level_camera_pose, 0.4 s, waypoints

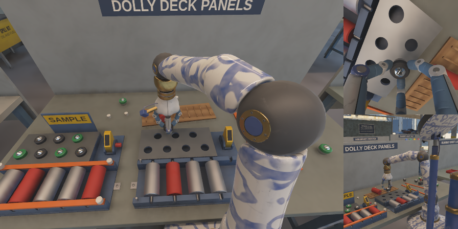R -16 465 426, 1 100 -1, -9 1 100, 33, tips 0 -26 146, 20 11 146, -22 13 146. Base. Camera 1417, 0 69 73, 100 0 0
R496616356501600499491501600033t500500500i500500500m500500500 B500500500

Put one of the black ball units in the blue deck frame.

R485620356500600499491501600018t500517493i480490490m520485489
